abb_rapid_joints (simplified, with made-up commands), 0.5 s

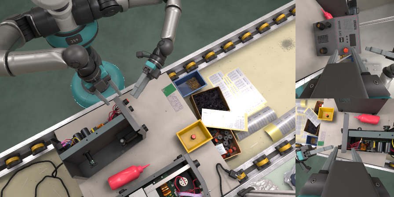R joints 126 17 -97 95 -71 72 -115, 416 72 348, 32 25 -91, 24 -95 -18, 44. L joints -19 80 12 127 135 -24 24, 398 159 255, 56 -80 -22, 5 -24 97, 44. Torso joints 140. Camera 748 79 1179, -32 12 -94, 36 93 0
T_ROB_R: MoveAbsJ [126.2,17.4,-97.4,94.7,-70.6,72.4,-114.6], v10, fine, tool0;
T_ROB_R: g_MoveTo 44.0;
T_ROB_L: MoveAbsJ [-19.2,79.7,11.6,126.5,135.4,-24.2,24.2], v10, fine, tool0;
T_ROB_L: g_MoveTo 44.0;
Set_torso [140.3];

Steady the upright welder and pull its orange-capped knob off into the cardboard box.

T_ROB_R: MoveAbsJ [126.2,17.3,-97.4,94.7,-70.5,72.4,-114.6], v10, fine, tool0;
T_ROB_L: MoveAbsJ [-17.0,79.5,7.9,126.3,139.7,-22.6,19.7], v30, fine, tool0;
